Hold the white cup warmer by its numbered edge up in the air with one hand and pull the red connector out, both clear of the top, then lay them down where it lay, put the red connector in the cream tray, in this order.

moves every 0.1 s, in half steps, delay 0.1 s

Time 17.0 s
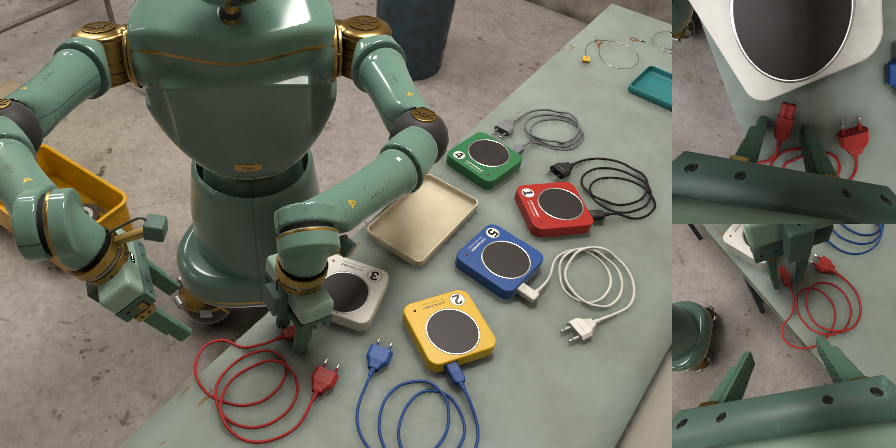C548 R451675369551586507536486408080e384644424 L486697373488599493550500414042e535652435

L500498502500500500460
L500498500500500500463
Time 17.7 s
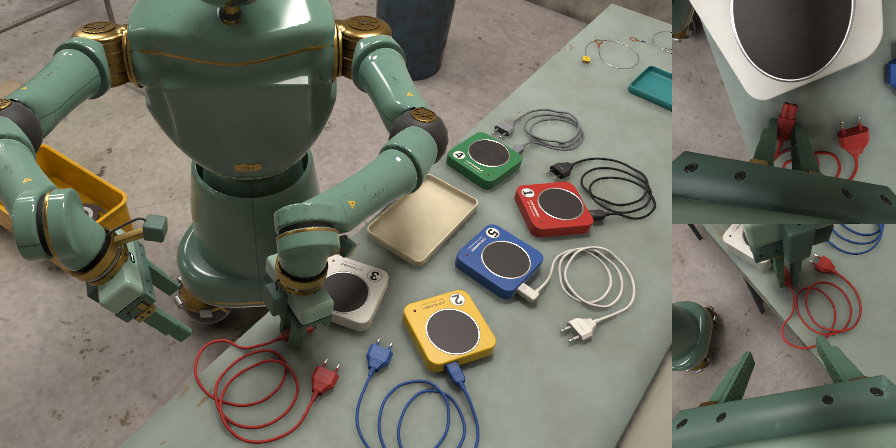C548 R451676369551586507536486408080e384644424 L486697373488599493550500414018e535652435

L503472505
L506452509498496500500
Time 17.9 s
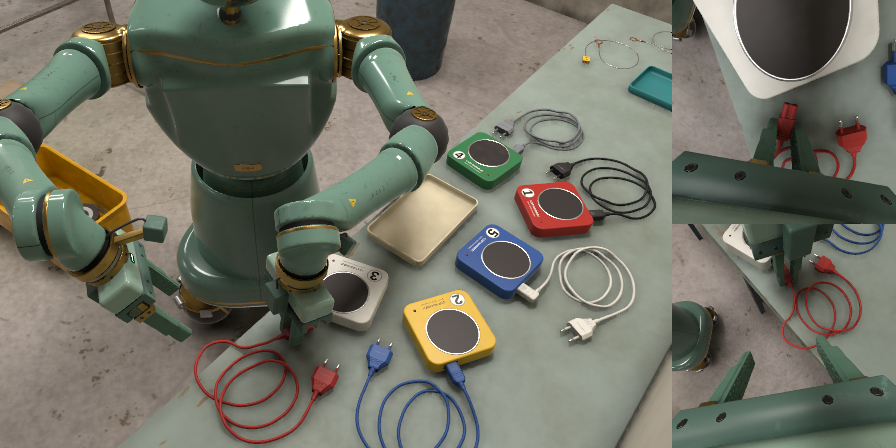C548 R451676369551586507536486408080e384644424 L487695373488599493551500414018e535651435

L513438517500492500500
L528436532500490500500
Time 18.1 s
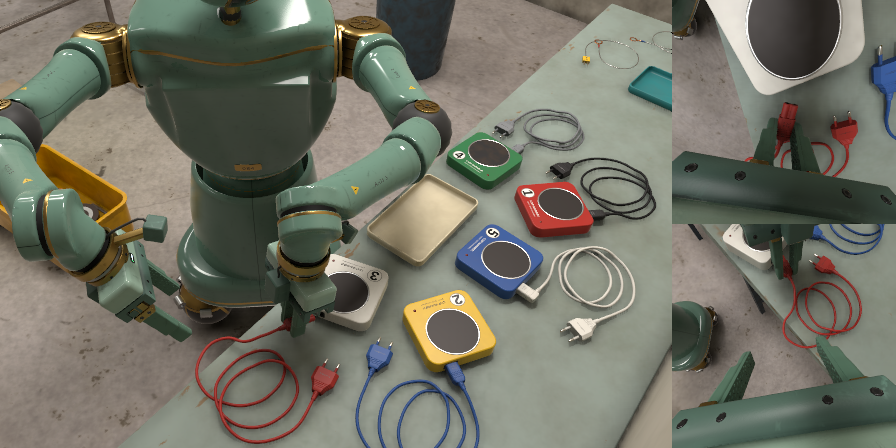C548 R451676369551586507536486408080e384644424 L487689374488599492553500415018e536649436

L541444548500490500500
L555460561502488500500
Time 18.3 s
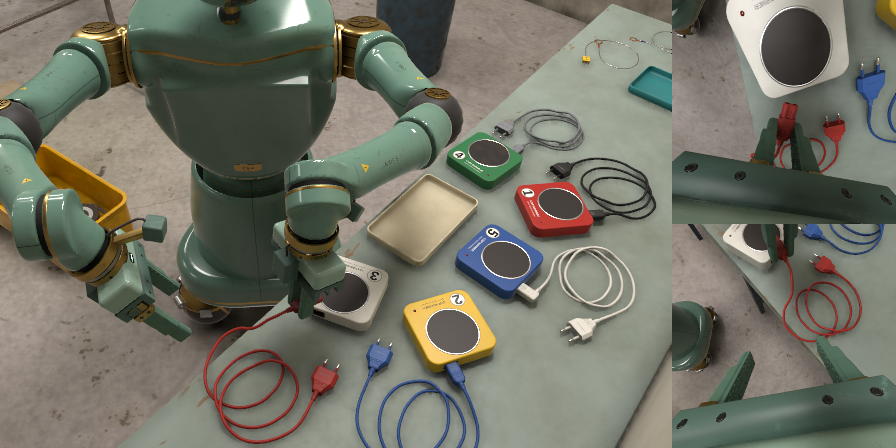C548 R451676369551586507536486408080e384644424 L491682378489599491556499417018e540644438

L563478571502488500500
L570490576502490500500
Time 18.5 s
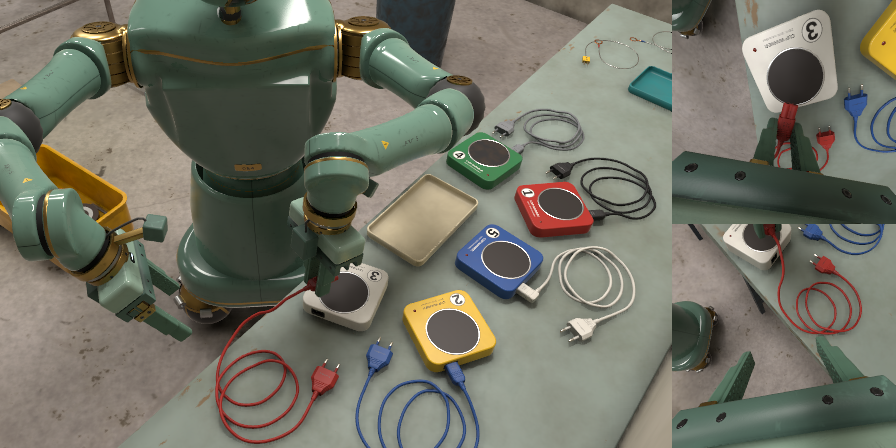C548 R451676369551586507536486408080e384644424 L497679385489599491560499420018e548641442

L569498578504490501500
L569502580502490500500
